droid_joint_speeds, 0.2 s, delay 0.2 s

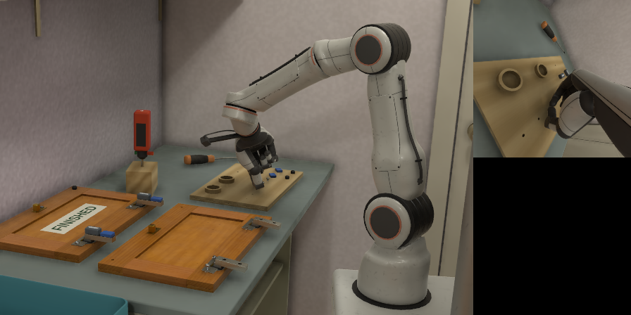R joints 35 6 115 -67 63 51, 386 -396 819, -34 -6 -94, 17 -99 0, 0, tips 24 53 155, 26 76 157, 9 62 98, -14 58 87, -30 57 79. Torso joints 317. Camera 274 1383 1391, 10 -96 -26, -99 -11 3

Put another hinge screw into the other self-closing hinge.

[0.00, -0.05, -0.04, 0.03, 0.07, -0.11, 1.00, 0.000, 0.000, 0.000, 0.000, 0.000, 0.000, 0.000, 0.000, 0.000, 0.000, 0.000, 0.000, 0.000, 0.000, 0.000, 0.000]
